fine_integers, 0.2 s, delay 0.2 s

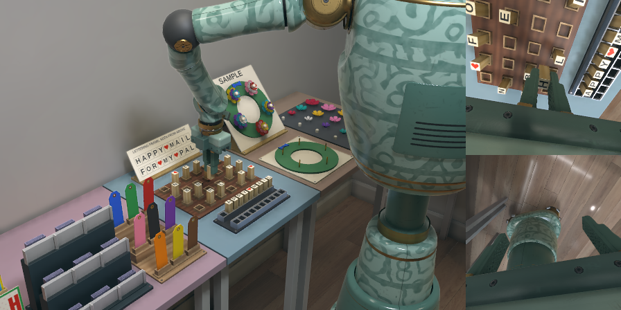R 379 -161 85, 0 0 -100, 0 -100 0, 110. L 186 511 96, 0 1 -100, -58 -81 0, 15. Base. Camera -1210 314 924, 87 8 -49, 10 -99 1
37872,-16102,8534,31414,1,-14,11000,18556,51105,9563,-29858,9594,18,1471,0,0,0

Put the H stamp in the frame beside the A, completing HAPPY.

37870,-16109,8542,31417,0,-5,11000,10687,47559,9803,-29904,9602,22,0,1,-1,0
